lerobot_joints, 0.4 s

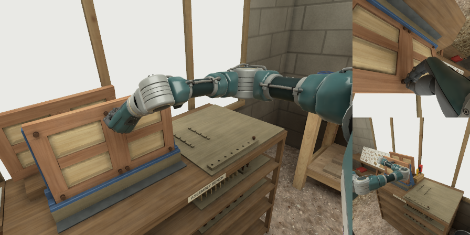R joints 82 34 -79 107 30 -78 -79, 670 -71 323, 96 -27 4, 15 38 -91, 0, tips 15 43 124, 24 51 125, 6 52 125, -10 40 63, -21 40 57. Torso joints 709. Base. Camera 174 297 567, 53 -73 -43, -83 -55 -8
{"j1.pos": 82.4, "j2.pos": 33.9, "j3.pos": -79.2, "j4.pos": 106.6, "j5.pos": 30.0, "j6.pos": -78.1, "j7.pos": -78.7, "grip.pos": 0, "thumb_x.pos": 14.8, "thumb_y.pos": 43.4, "thumb_z.pos": 124.4, "index_x.pos": 23.5, "index_y.pos": 51.2, "index_z.pos": 125.0, "middle_x.pos": 6.2, "middle_y.pos": 51.5, "middle_z.pos": 125.2, "ring_x.pos": -9.7, "ring_y.pos": 40.3, "ring_z.pos": 62.9, "little_x.pos": -20.9, "little_y.pos": 39.6, "little_z.pos": 56.9, "t1.pos": 708.8, "forward.pos": 0.0, "left.pos": 0.0, "turn_left.pos": 0.0}

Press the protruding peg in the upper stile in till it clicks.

{"j1.pos": 82.3, "j2.pos": 34.2, "j3.pos": -79.1, "j4.pos": 103.5, "j5.pos": 30.3, "j6.pos": -75.2, "j7.pos": -80.5, "grip.pos": 0, "thumb_x.pos": 15.0, "thumb_y.pos": 47.9, "thumb_z.pos": 123.3, "index_x.pos": 23.6, "index_y.pos": 51.2, "index_z.pos": 125.1, "middle_x.pos": 6.0, "middle_y.pos": 49.8, "middle_z.pos": 124.2, "ring_x.pos": -9.7, "ring_y.pos": 41.3, "ring_z.pos": 60.5, "little_x.pos": -21.2, "little_y.pos": 40.6, "little_z.pos": 54.9, "t1.pos": 708.9, "forward.pos": -0.3, "left.pos": 0.1, "turn_left.pos": 0.0}
